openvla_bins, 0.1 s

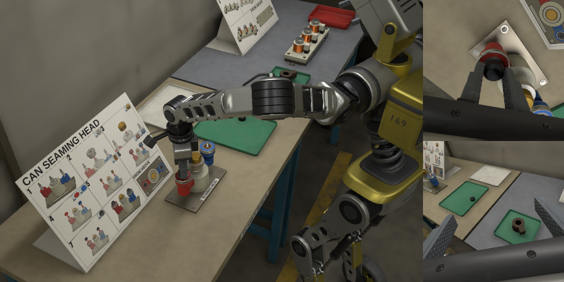R 485 -453 1583, -93 35 13, -17 -70 69, 110. L -80 81 1257, 2 76 65, -16 -64 76, 27. Base. Camera 1004, -1 -76 -65

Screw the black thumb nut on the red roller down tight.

128 128 128 128 128 128 255 128 128 128 128 160 155 0 128 128 128
